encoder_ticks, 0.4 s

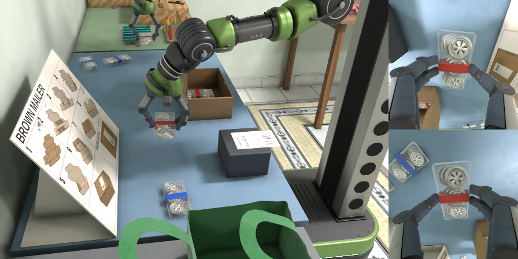R joints 15 32 50 21 -46 157, 705 -340 923, 0 10 -99, -100 -2 0, 48, tips 0 -31 145, 12 34 146, -12 33 147. L joints 15 26 60 22 -51 154, 673 334 923, -1 -11 -99, 100 -7 0, 48, tips 0 33 145, 12 -32 146, -12 -31 146. Torso joints 784. Base. Camera 722 1138 1416, -13 -83 -54, -99 14 2
2216,2416,2614,2285,1530,3829,48,0,-31,145,12,34,146,-12,33,147,2222,2343,2733,2298,1471,3804,48,0,33,145,12,-32,146,-12,-31,146,784,0,0,2048

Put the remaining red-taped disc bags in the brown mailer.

2222,2412,2617,2360,1490,3671,33,0,-23,143,12,27,145,-12,25,146,2222,2333,2755,2346,1426,3668,33,0,25,144,12,-25,145,-12,-24,145,784,0,0,2048
